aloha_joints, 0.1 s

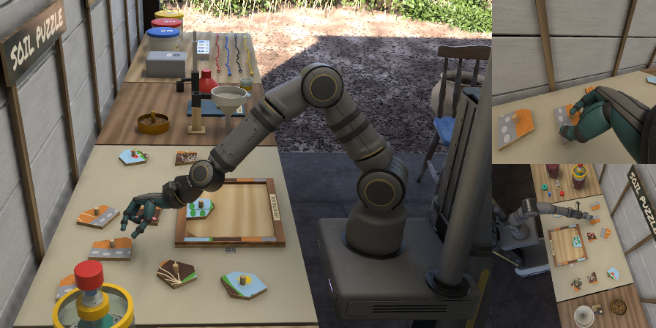R joints 22 31 25 108 37 -15 14, 625 17 924, 49 48 -72, 70 -72 0, 15, tips 12 21 104, 13 59 106, 6 37 62. Torso joints 522. Base. Camera 432 1043 1630, -6 -89 -46, -100 5 3
[0.384, 0.540, 0.431, 1.891, 0.641, -0.270, 0.238, 0.18, 0.012, 0.021, 0.104, 0.013, 0.059, 0.106, 0.006, 0.037, 0.062, 0.522, 0.000, 0.000, 0.000]

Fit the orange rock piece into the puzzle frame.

[-0.006, 0.647, 0.164, 1.674, 1.138, -0.294, -0.049, 0.18, 0.013, 0.021, 0.104, 0.012, 0.059, 0.106, 0.005, 0.036, 0.062, 0.522, 0.000, 0.000, 0.000]
